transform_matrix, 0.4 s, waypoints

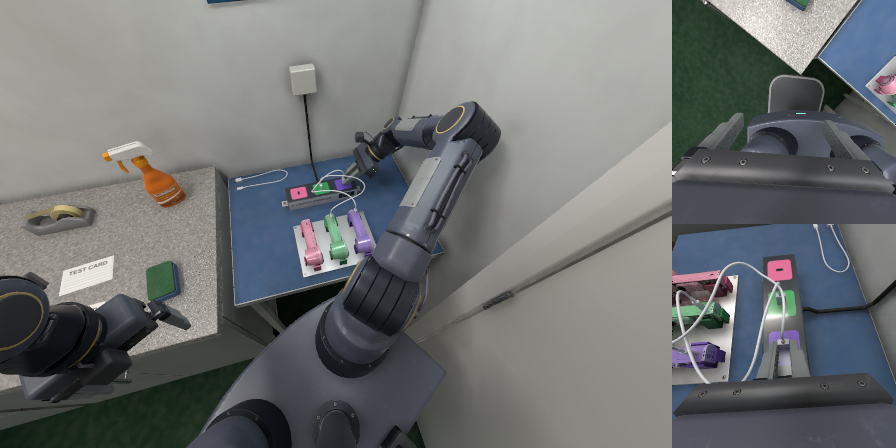R 423 -505 69, 34 59 -73, 87 -50 0, 15. L 252 124 308, 0 0 -100, 2 -100 0, 110. Base. Head -45 58. Camera 20 -50 737, 38 -38 -85, -71 -71 0
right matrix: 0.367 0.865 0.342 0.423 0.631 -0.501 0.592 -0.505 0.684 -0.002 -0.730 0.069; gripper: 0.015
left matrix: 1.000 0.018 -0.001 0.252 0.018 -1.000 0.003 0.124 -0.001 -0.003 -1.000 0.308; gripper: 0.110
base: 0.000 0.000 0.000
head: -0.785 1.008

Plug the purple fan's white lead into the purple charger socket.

right matrix: 0.369 0.865 0.339 0.422 0.633 -0.501 0.590 -0.504 0.681 -0.003 -0.732 0.061; gripper: 0.000
left matrix: 1.000 0.018 -0.001 0.251 0.018 -1.000 0.004 0.124 -0.001 -0.004 -1.000 0.309
head: -0.783 1.006
